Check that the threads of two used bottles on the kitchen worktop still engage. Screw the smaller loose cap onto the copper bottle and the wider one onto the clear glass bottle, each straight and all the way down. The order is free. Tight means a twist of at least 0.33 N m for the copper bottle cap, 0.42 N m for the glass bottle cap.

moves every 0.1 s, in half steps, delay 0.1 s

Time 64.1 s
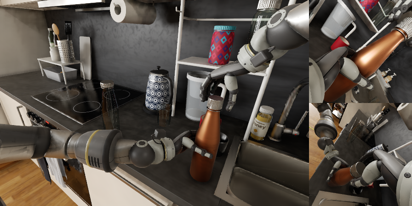C526 R540544342500600500436500577056t513505605i518573605m504574605r490574602l477574592e568480251 L540579342594500466466500406081t513510603i518411604m503410606r489410602l477412586e414579341

R500438498 L442500520
R505428495 L428500522
R518432487500502500500 L417496526e416486476
R525446480 L411490525
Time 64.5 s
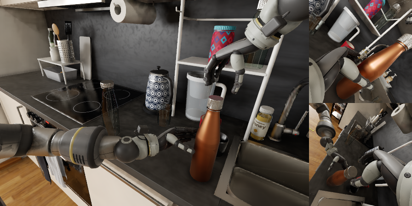C526 R541531341500600500436500577056t513505605i518574605m504574605r490574602l477574592e567477249 L528579346594500466466500406081t513510603i518411604m503410606r489410602l477412586e404577339

R525462480498502500500 L420480518500498500500
R520476487498502500500e510504484 L438474507500496500500
R511490494500502500500 L458476502
L474484500500498500500
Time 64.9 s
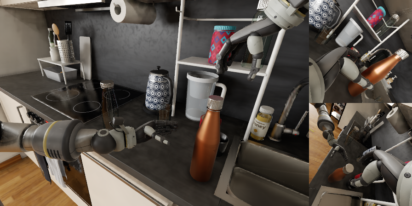C526 R545524337500600500437500578056t513505605i518574605m504574605r490574602l477574592e568476244 L512574349595500468468500405081t513510603i518411604m503410605r489410602l477412586e387571335

R500500500 L488490500
hold
hold
hold
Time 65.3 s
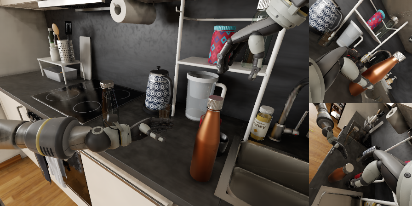C526 R545524337500600500437500578056t513505605i518574605m504574605r490574602l477574592e568476243 L510573349595501468468500405081t513510603i518411604m503410605r489410602l477412586e384568335

hold
hold
hold
hold
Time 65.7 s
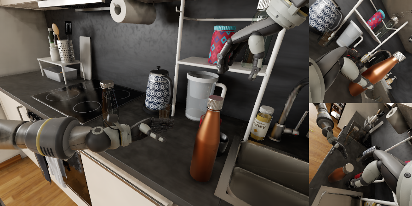C526 R545524337500600500437500578056t513505605i518574605m504574605r490574602l477574592e568476243 L510573349595500468468500405081t513510603i518411604m503410605r489410602l477412586e384568335

hold
hold
hold
hold
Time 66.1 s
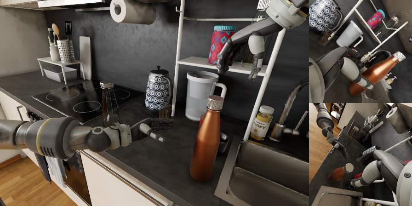C526 R545524337500600500437500578056t513505605i518574605m504574605r490574602l477574592e568476243 L510573349595500468468500405081t513510603i518411604m503410605r489410602l477412586e384568335

done
